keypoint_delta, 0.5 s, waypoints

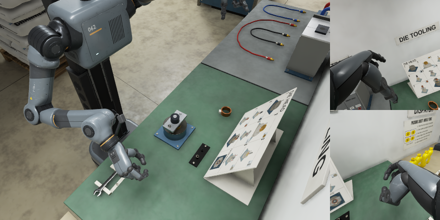R -84 735 373, 71 70 7, 11 -1 -99, 9, tips 17 28 108, 26 64 109, 6 44 75, -13 40 66. L 296 508 1000, 22 79 -57, -72 53 44, 71, tips 17 13 122, 29 -105 124, 6 -44 75, -13 -40 67. Base. Camera 918, -2 76 65, 100 3 0

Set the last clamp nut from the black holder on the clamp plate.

R500500500501500495500500504t500500500i500500500m500501500r500500500 L536468461416497545464575564t500500500i500500500m500500500r500500500 B500500500
